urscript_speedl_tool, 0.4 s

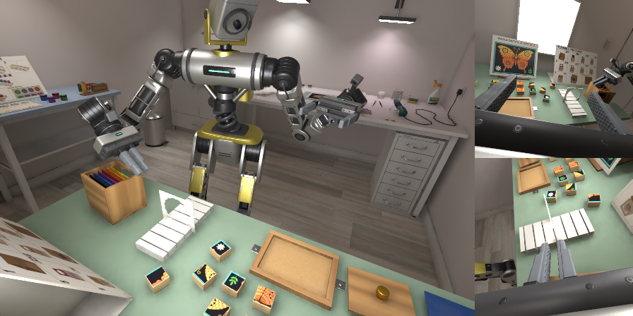R -247 348 564, 66 63 -40, -52 0 -85, 12. L 243 201 641, -71 7 -70, -70 -3 71, 110. Base. Camera 501, 2 47 88, 100 -5 0

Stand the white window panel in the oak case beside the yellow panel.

speedl(in_tool([0.120, -0.010, 0.161, 0.11, -0.03, -0.10]), a=5) # right
rq_move(226) # right
speedl(in_tool([0.000, 0.000, 0.000, 0.00, 0.00, 0.00]), a=5) # left
rq_move(0) # left
set_base([0.000, 0.000, 0.000])
